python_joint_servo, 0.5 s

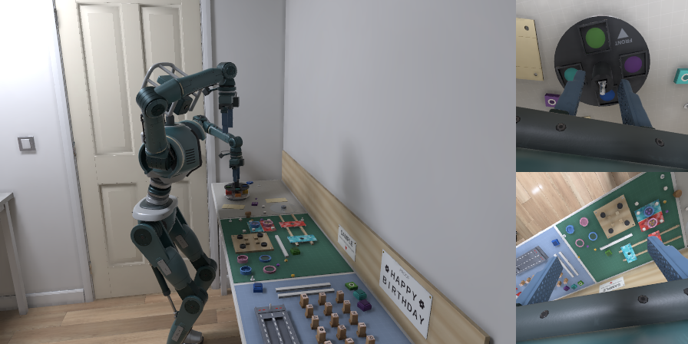R joints -9 140 45 95 -35 106 -142, 332 -251 1313, 0 0 -100, 0 100 0, 110. L joints 53 98 -68 135 83 -76 29, 275 374 918, 0 0 -100, 16 99 0, 43. Torso joints 406. Base. Camera 561 -1696 1551, -8 96 -27, 100 8 0
right.servo_j([-0.154, 2.441, 0.789, 1.655, -0.620, 1.853, -2.474])
right.gripper.move(0.110)
left.servo_j([0.918, 1.709, -1.185, 2.349, 1.441, -1.325, 0.510])
left.gripper.move(0.043)
torso.move(0.406)
base.move(0.000, 0.000, 0.000)

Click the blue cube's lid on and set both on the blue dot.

right.servo_j([-0.155, 2.439, 0.788, 1.660, -0.621, 1.849, -2.472])
left.servo_j([1.079, 1.775, -1.216, 2.167, 1.577, -1.411, 0.593])
torso.move(0.407)
